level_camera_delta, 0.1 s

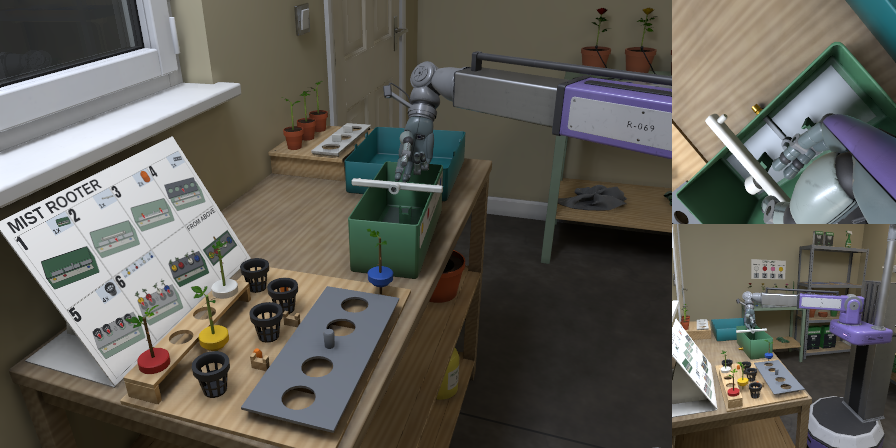R 124 465 1202, -25 27 -93, -9 95 30, 26, tips 15 27 122, 23 68 123, 7 68 122, -9 31 78, -18 32 70. Camera 616, -2 44 90, 100 5 0

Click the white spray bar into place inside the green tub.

R496508502485507495499t500501500i500499500m500499500r500500499l500500501
